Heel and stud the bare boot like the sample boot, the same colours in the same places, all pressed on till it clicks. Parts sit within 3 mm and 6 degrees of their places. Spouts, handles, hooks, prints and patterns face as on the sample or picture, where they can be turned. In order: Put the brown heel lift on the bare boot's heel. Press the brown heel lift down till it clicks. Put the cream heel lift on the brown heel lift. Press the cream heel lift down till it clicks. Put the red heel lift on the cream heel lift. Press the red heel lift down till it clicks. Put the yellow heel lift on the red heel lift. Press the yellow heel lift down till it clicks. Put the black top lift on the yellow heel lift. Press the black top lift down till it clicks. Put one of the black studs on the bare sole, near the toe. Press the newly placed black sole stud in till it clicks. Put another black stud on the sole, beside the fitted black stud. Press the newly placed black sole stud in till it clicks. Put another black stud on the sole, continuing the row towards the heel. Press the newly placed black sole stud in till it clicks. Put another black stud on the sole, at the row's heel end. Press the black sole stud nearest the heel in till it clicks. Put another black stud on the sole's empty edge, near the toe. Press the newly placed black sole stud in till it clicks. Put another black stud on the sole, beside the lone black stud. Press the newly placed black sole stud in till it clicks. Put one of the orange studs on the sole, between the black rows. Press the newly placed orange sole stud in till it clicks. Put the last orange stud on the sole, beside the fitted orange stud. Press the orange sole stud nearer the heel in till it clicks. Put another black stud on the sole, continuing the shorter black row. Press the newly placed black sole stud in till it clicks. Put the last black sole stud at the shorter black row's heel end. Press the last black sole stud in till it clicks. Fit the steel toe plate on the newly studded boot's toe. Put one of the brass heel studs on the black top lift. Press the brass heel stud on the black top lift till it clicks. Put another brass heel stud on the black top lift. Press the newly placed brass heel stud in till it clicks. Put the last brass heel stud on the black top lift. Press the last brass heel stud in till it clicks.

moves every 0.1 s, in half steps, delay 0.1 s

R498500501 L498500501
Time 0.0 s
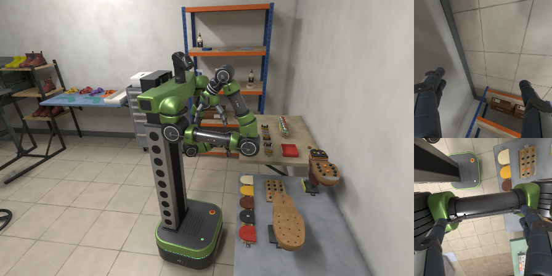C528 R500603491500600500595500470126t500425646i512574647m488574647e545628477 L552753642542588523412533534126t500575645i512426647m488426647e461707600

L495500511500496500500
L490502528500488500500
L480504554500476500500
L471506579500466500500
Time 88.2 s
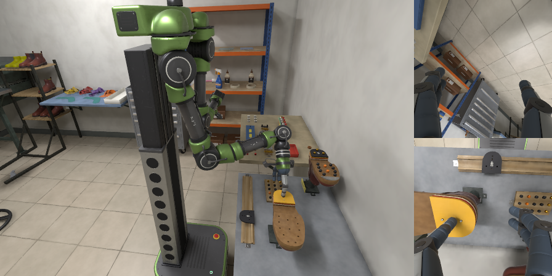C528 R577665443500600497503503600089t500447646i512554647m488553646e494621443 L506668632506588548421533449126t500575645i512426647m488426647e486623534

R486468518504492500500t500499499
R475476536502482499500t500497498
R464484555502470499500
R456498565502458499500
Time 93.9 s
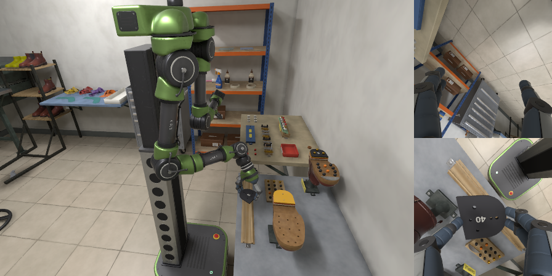C528 R544682454501600500433501574071t500457645i512545647m488544647e454621430 L506668632506588548421533449126t500575645i512426647m488426647e486622534

R519406484501548502500
R534414473501550502500
R547424464501550502500
R560442454498550501500
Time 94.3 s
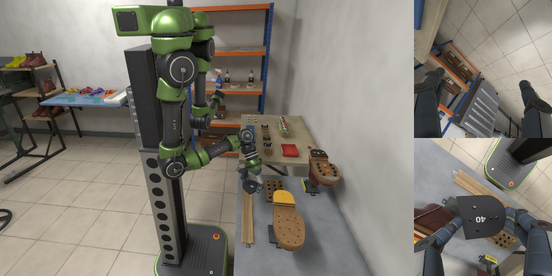C528 R548668450500600501457500590071t500457645i512545647m488544647e461623434 L506668632506588548421533449126t500575645i512426647m488426647e486622534

R568460448498550501500
R575476443498550501500
R576488440500548500500
R577494439500548500500
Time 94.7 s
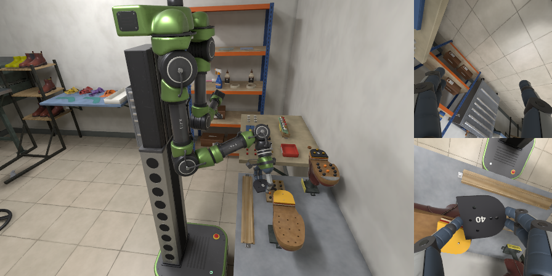C528 R560662442500600500484500599071t500457645i512545647m488544647e475623439 L506668632506588547421533449126t500575645i512426647m488426647e486622534

R574498441500548500500
R567500446499544498500
R557502453497538499500
R542504467497526499500
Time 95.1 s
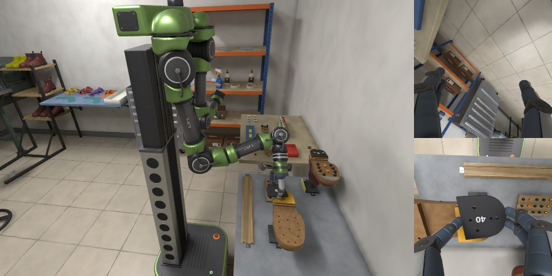C528 R572663432500600500510500600071t500457645i512545647m488544647e489622440 L506668632506588548421533449126t500575645i512426647m488426647e486622534

R527506478
R512506488500506500500
hold
hold
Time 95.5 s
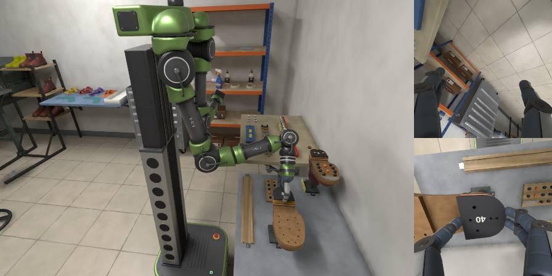C528 R576664430500600500516500599071t500457645i512545647m488544647e494621440 L506668632506588548421533449126t500575645i512426647m488426647e486622534

hold
R500502500
R501504497
R501506497
hold
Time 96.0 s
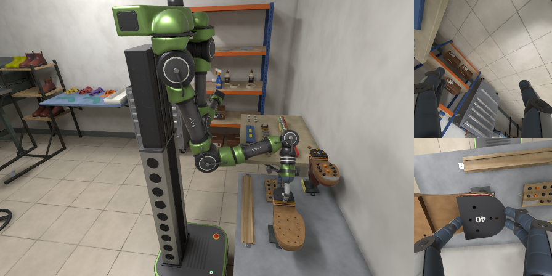C528 R576664429500600500516500599071t500457645i512545647m488544647e494621440 L506668632506588548421533449126t500575645i512426647m488426647e486622534

R497504499
R497504499
R497506499
R496508502
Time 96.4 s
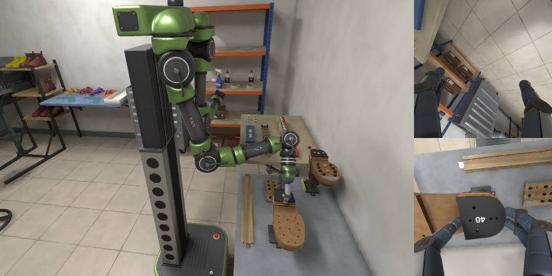C528 R577665429500600500516500599071t500456645i512544647m488544647e494621440 L506668632506588548421533449126t500575645i512426647m488426647e486622534

hold
hold
hold
R496510502500502500500
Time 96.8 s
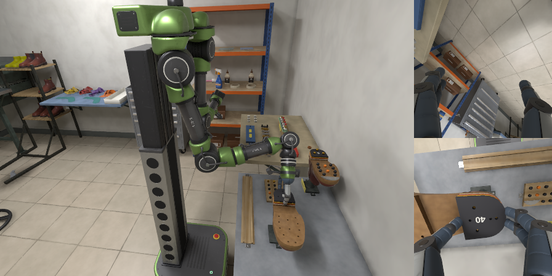C528 R577665429500600500516500599071t500456645i512544646m488544646e494621440 L506668632506588548421533449126t500575645i512426647m488426647e486622534

R496514500
hold
R496512500t500527495i500480497m500478497
R496506500t500509500i500493500m500493500
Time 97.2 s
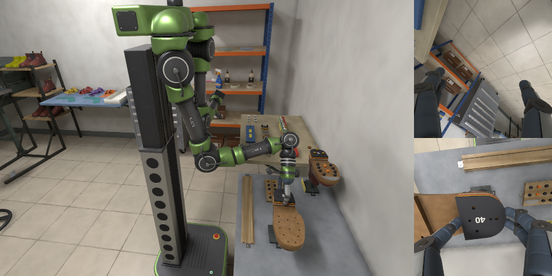C528 R577666429501600500517500599071t500456644i512544646m488543646e494621440 L506668632506588547421533449126t500575645i512426647m488426647e486622534

R496500500t500499500i500501500m500501500
R496498500t500498500i500502500m500502500
R496496500t500497500i500503500m500503500
R496492500t500497500i500504500m500504500
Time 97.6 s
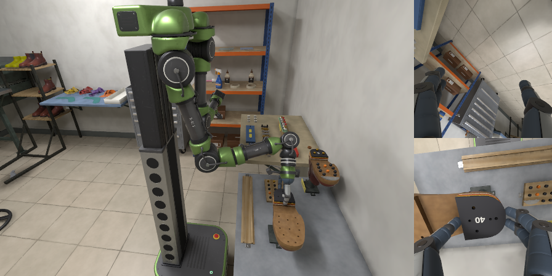C528 R577666429500600500517500599076t500453644i512546646m488546646e494621440 L506668632506588548421533449126t500575645i512426647m488426647e486622534

R496486500t500491500i500509500m500509500
R497480499t500493500i500506500m500507500
R498478505500498500500t500495501
R499480531500492500500
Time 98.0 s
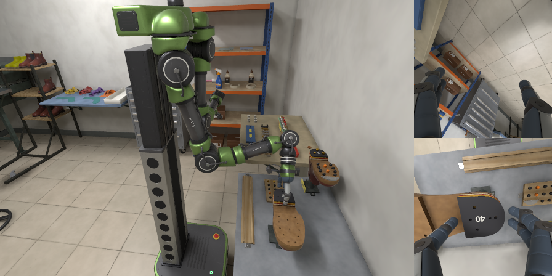C528 R576663429500600500517500599091t500445645i512553646m488553646e494621440 L506668632506588548421533449126t500575645i512426647m488426647e486622534

R500484560500484500500
R499490578500478500500
R498496576500476500500
R499502554
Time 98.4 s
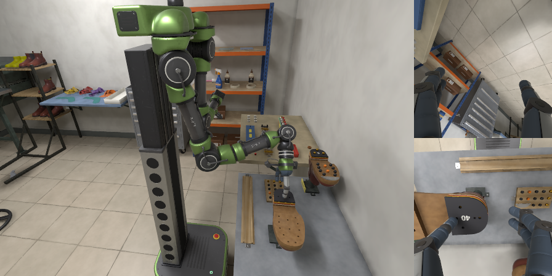C528 R577661440500600500506500600091t500445646i512553646m488553646e494621443 L506668632506588548421533449126t500575645i512426647m488426647e486622534

R498508528
R499508507
R497510499
R496520497
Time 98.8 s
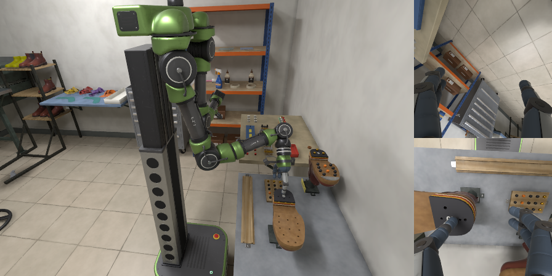C528 R577662444500600500503500600091t500445646i512553646m488553646e494621443 L506668632506588547421533449126t500575645i512426647m488426647e486622534

R497530499
R497540499
R496546497
R496546495t500502501
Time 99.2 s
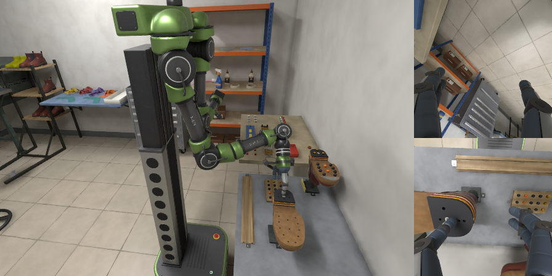C528 R577664444501600496503504600094t500442644i512553646m488553646e494621444 L505669633507588547421533449126t500575645i512426647m488426647e486622534

R497542493510498502500
Rt500505502
Rt500506503
Rt500507503
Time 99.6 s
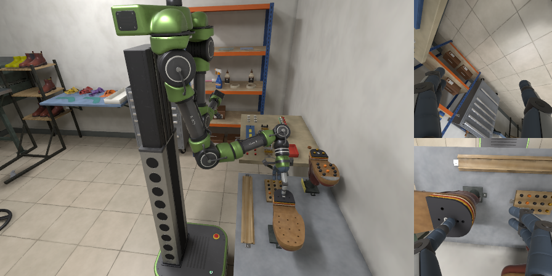C528 R577665444501600492503508600094t500442644i512553646m488553646e494621444 L505669633507588547421533449126t500575645i512426647m488426647e486622534

hold
R497522493t500508503
R497496493t500508503
R497480493t500508503
R497474493t500508503
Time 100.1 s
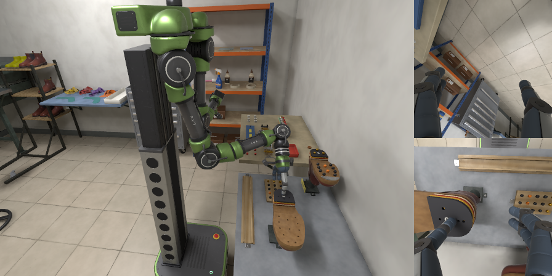C528 R577664444500600494502506600092t500444645i512553646m488553646e494621444 L506669632507588547421533449126t500575645i512426647m488426647e486623534

R497472504t500497502i500509500m500508500
R496470515t500482500i500517500m500517500
R496474520t500476498i500518500m500518500
Ri500514500m500514500
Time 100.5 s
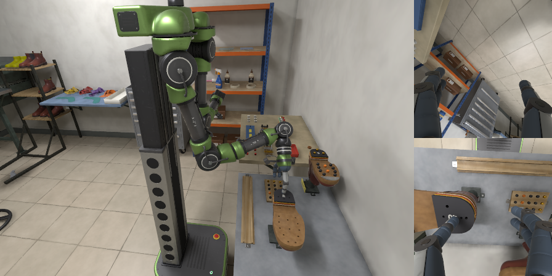C528 R577660445500600499502501600109t500439648i512564647m488564647e494621444 L506668632506588548421533449126t500575645i512426647m488426647e486622534

Rm500506500
Ri500502500
hold
hold
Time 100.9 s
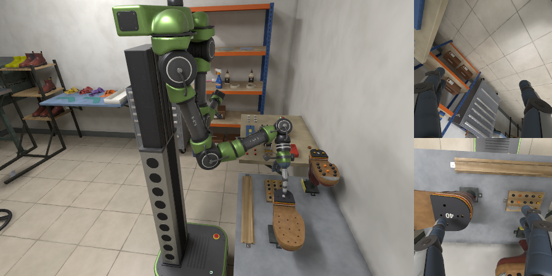C528 R577658446500600500502500600126t500425646i512574646m488574647e495621444 L506668632506588547421533449126t500575645i512426647m488426647e486622534

hold
hold
hold
hold
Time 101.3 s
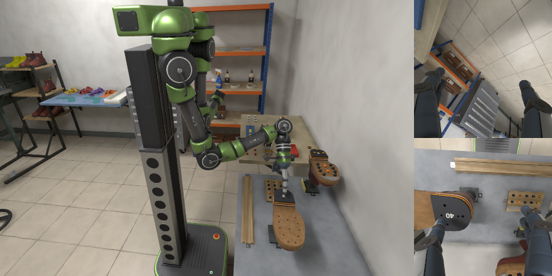C528 R577658446500600500502500600126t500425646i512574646m488574647e495621444 L506668632506588547421533449126t500575645i512426647m488426647e486622534

hold
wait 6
R500488509499494498500t500508500i500491500m500491500
R504480522499486498500t500512500i500487500m500488500
R511480550500478500500t500511500i500488500m500489500
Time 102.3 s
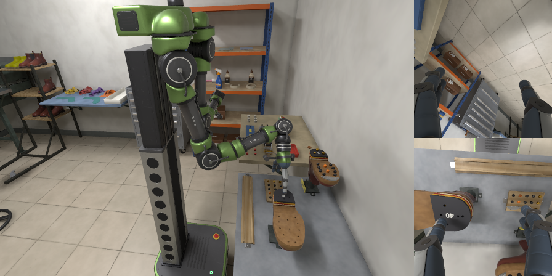C528 R577658447500600500501500600123t500429646i512569647m488569647e495621444 L506668632506588548421533449126t500575645i512426647m488426647e486622534

R517490578501472502500t500510499i500489499m500489499
R523508604501464502500t500511500i500488500m500489500
R525524619500458500500t500511500i500488500m500489500
R528538624500456500500t500512500i500487499m500488500
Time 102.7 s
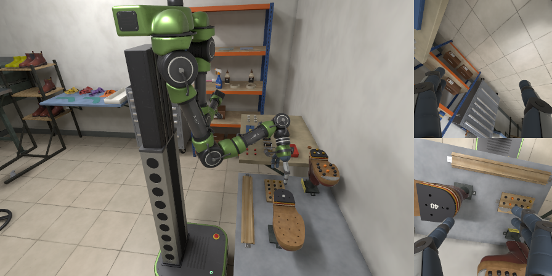C528 R579656457500600500487500599098t500441646i512556646m488557647e498620447 L506668632506588548421533449126t500575645i512426647m488426647e486622534

R528548624502454499500t500511499i500488495m500488497
R526556620502454499500t500511495i500488490m500488493
R525560619502454499500t500512489i500487486m500487487
R524564615502456499500t500513485i500489489m500488487
